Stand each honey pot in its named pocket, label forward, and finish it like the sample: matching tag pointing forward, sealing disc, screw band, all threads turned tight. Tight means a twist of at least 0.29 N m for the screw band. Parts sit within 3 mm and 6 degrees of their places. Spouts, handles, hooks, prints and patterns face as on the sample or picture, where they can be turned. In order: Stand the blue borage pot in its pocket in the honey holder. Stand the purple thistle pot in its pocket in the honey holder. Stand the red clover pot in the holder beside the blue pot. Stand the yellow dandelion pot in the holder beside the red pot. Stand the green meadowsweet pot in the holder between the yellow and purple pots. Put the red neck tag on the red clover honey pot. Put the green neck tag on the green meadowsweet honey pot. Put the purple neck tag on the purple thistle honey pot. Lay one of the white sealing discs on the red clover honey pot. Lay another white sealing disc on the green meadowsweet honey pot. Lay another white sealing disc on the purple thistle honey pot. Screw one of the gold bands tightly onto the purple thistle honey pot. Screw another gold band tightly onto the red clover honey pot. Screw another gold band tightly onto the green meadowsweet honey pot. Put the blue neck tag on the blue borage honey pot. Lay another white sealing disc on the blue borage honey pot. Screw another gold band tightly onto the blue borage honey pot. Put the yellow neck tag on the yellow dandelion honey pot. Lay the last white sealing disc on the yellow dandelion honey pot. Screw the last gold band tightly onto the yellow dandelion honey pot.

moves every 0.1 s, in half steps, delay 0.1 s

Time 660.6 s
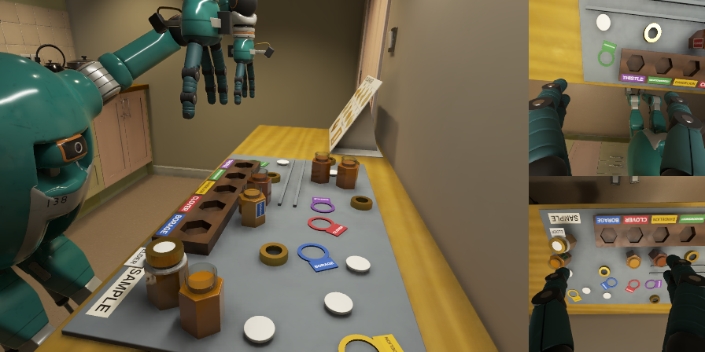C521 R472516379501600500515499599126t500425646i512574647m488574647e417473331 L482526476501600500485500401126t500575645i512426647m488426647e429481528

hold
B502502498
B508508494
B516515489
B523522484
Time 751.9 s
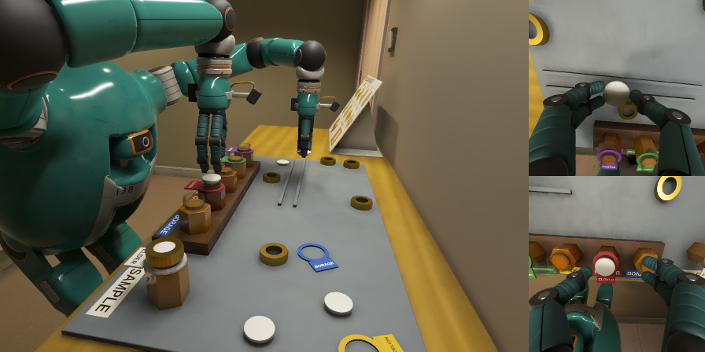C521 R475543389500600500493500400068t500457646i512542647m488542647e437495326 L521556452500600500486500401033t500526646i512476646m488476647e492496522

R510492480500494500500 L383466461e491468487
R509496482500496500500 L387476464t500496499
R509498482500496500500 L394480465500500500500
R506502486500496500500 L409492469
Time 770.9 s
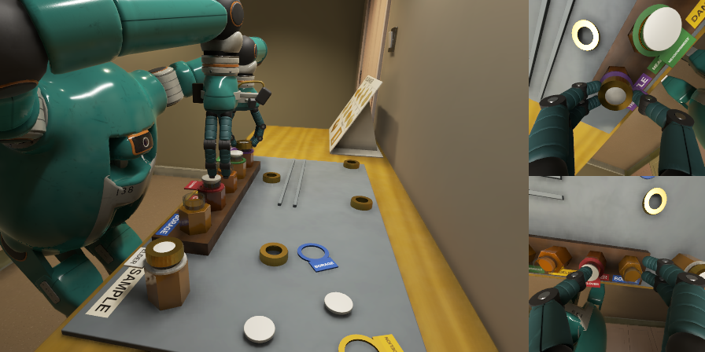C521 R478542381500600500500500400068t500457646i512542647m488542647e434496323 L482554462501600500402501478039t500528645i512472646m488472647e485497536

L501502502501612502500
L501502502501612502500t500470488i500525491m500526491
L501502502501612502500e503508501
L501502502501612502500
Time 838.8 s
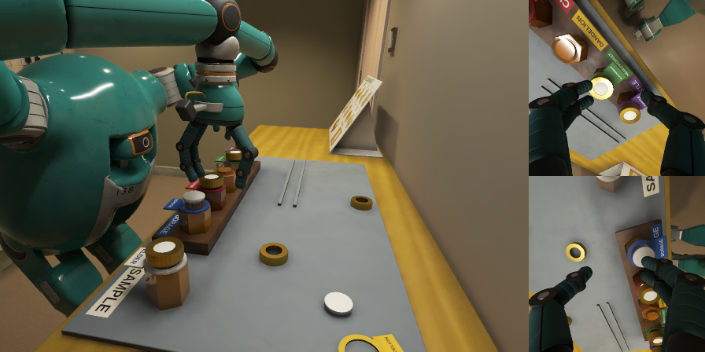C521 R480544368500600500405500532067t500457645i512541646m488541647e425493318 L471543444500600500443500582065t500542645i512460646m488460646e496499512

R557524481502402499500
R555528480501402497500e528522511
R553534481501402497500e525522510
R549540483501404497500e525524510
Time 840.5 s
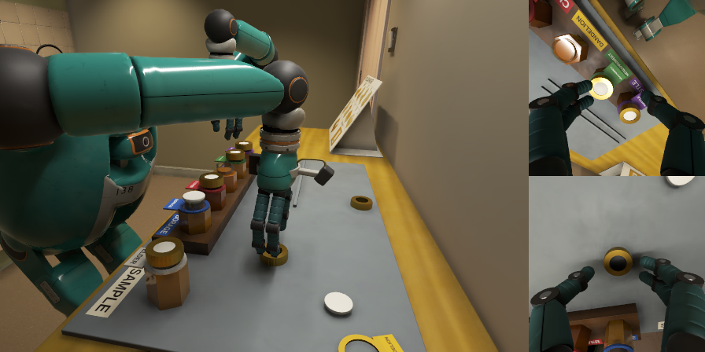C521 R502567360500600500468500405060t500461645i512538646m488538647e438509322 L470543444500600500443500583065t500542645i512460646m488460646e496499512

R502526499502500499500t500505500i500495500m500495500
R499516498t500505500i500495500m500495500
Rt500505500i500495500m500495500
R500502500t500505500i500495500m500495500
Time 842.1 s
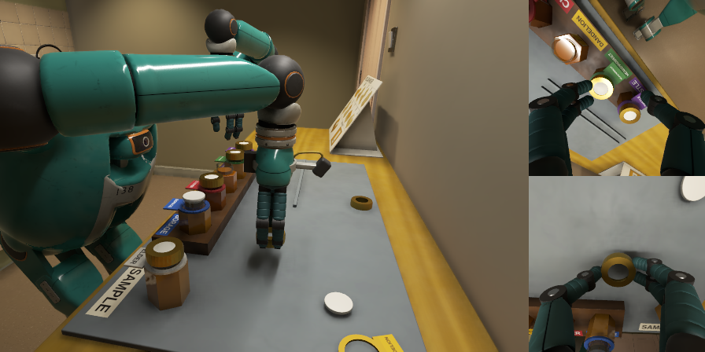C521 R500563360500600500499500400038t500473645i512528646m488529646e437508321 L471543444500600500443500583065t500542645i512460646m488460646e496499512

R458456514500408500500e479484488
R456462515500408500500e482486491
R454468516501410502500e479488488
R452468517501410502500
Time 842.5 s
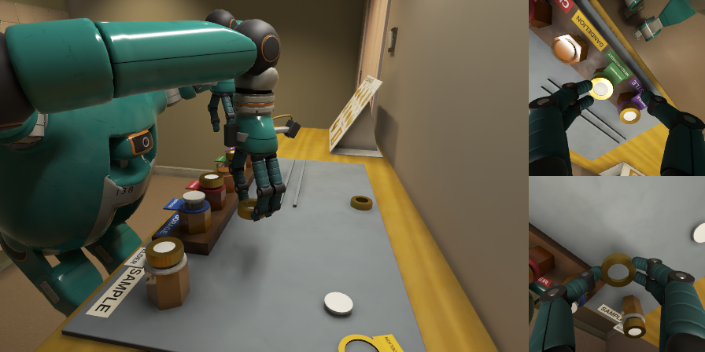C521 R491553364500600500562500422038t500473645i512528646m488529646e432504319 L470543444500600500444500583065t500542645i512460646m488460646e496499512

R451474517500410500500
R449478518500410500500
R444480518501408502500
R443486519501410502500e479496488
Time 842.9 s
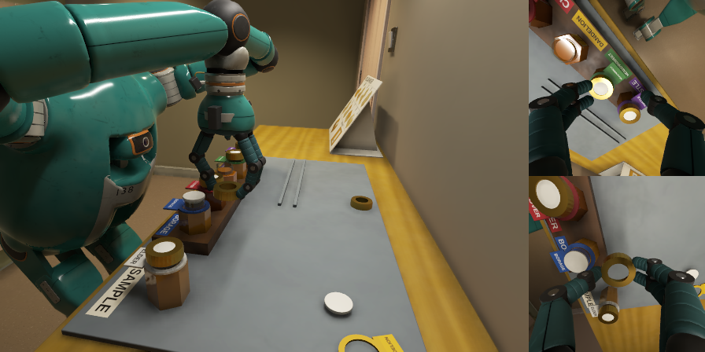C521 R480547368501600500597499477038t500473645i512528646m488529646e428502317 L471543444500600500443500582065t500542645i512460646m488460646e496499512

R443498519501416502500e479498488
R447508519501424502500e481500489
R464518513501444502500e488508490
R483522506501468502500
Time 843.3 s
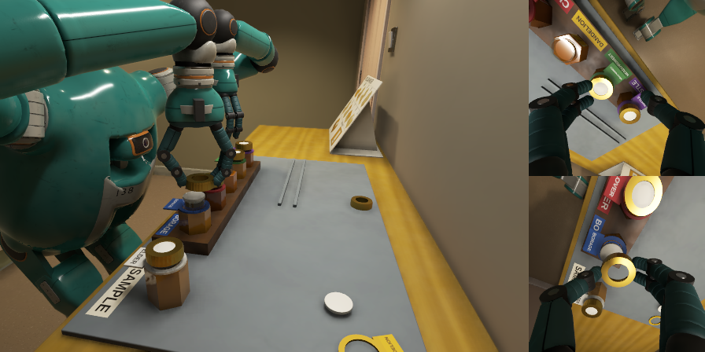C521 R468546372500600500592500539038t500473645i512528646m488529646e424502314 L470543444500600500443500583065t500542645i512460646m488460646e496499512

R496518502501486502500
hold
hold
hold
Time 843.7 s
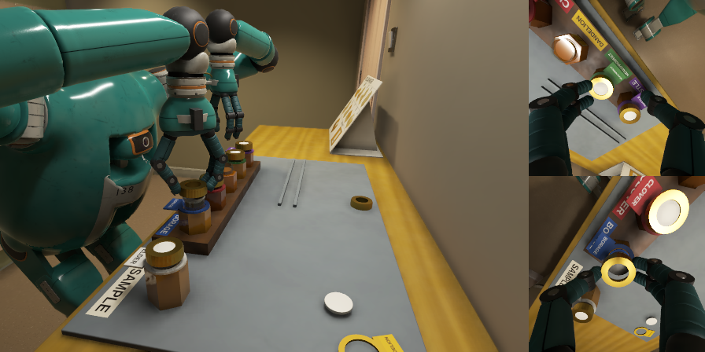C521 R466549373500600500585500553038t500473645i512528646m488529646e423504313 L471543444500600500443500582065t500542645i512460646m488460646e496499512

hold
R500502500
R499504503499500498500
R499504503
R499504503
R499508503
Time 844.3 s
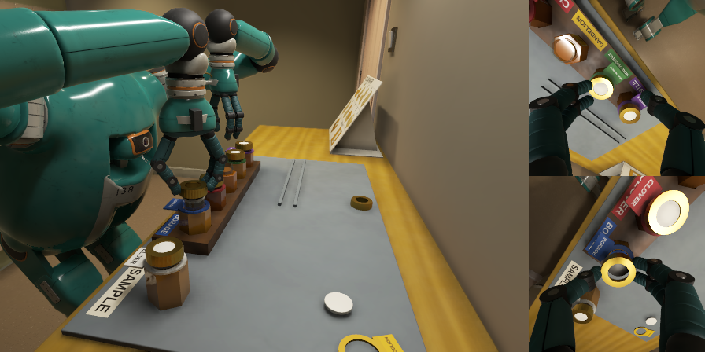C521 R466550373500600500585500553038t500473645i512528646m488529646e423504313 L471543444500600500443500583065t500542645i512460646m488460646e496499512

R501510502
R500512500
R500512500
R500510500
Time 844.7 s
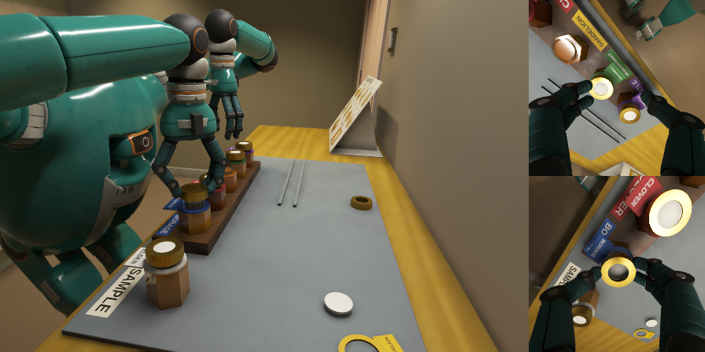C521 R466552373500600500585500553038t500473645i512528646m488529646e424505313 L471543444500600500443500583065t500542645i512460646m488460646e496499512

R500510500
hold
R500500500
hold
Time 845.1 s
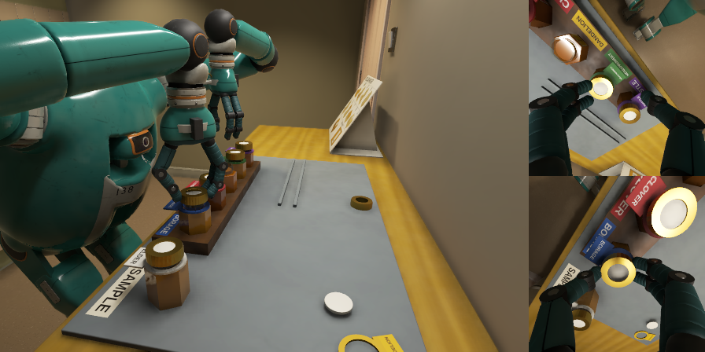C521 R466553373501600500585499553038t500473645i512528646m488528646e424505313 L470543444500600500443500583065t500542645i512460646m488460646e496499512

hold
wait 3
R500502500500546500500
R498502501500592500500
R498502501500610500500
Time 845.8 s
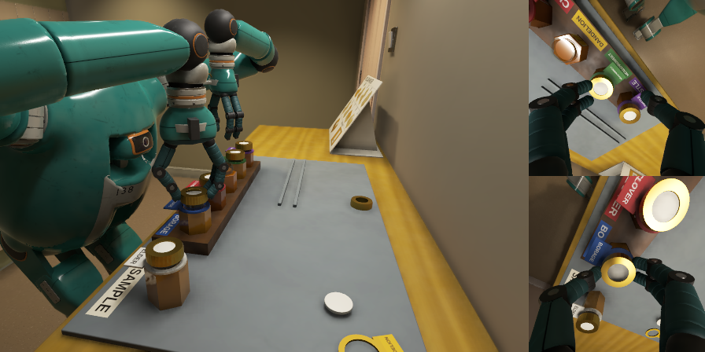C521 R466553374501600500595499532038t500473645i512528646m488528646e423505313 L470543444500600500443500582065t500542645i512460646m488460646e496499512

R500502500500612500500e497486504
R500502500501614502500
R500502500501612502500
R500502500498612501500e499486503
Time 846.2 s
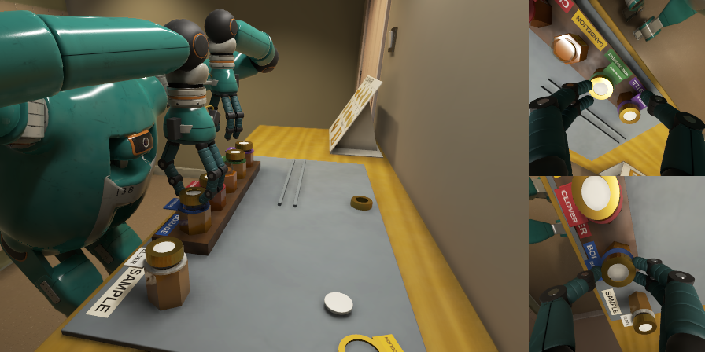C521 R466553374501600500588500452038t500473645i512528646m488528646e423503313 L471543444500600500443500583065t500542645i512460646m488460646e496499512

R499502498498612501500
R500502500500612500500
R500502500500614500500
R500504500501612502500e495484503
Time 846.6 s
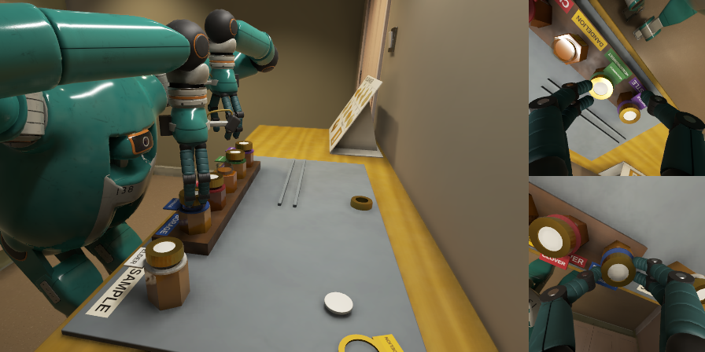C521 R466554374501600500523499403038t500473645i512528646m488528646e423501314 L471543444500600500443500582065t500542645i512460646m488460646e496499512

R500504500500612500500
R497502499500612500500
R497502499500612500500
R499504498500612500500
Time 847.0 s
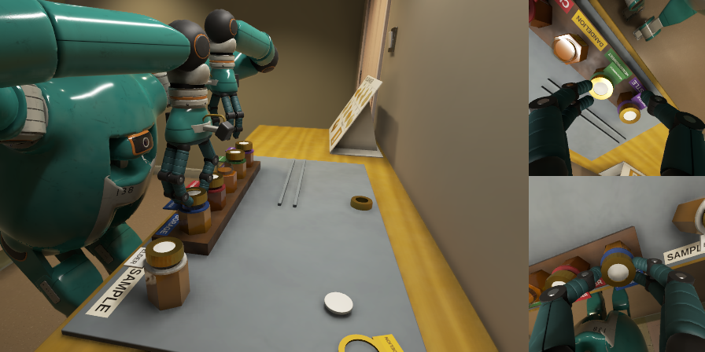C521 R467554374501600500444500417038t500473645i512528646m488528646e422498314 L471543444500600500444500583065t500542645i512460646m488460646e496499512

R500504500500612500500e496488502
R500502500500612500500
R499504498500614500500
R499504498500614500500
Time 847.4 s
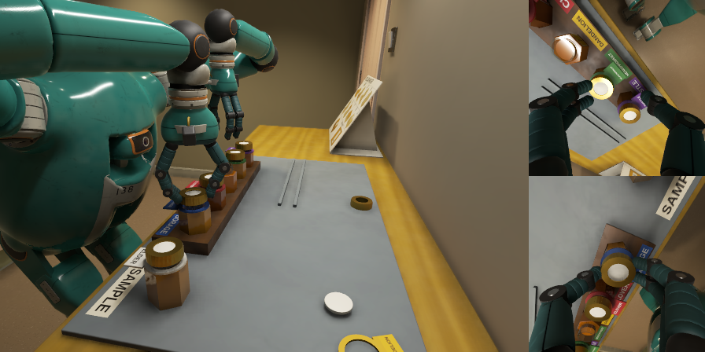C521 R467554373501600500401501486038t500473645i512528646m488528646e421496315 L471543444500600500443500582065t500542645i512460646m488460646e496499512

R498502501500612500500e498488505
R498502501500612500500
R497502499500612500500
R497504499500612500500e495488503
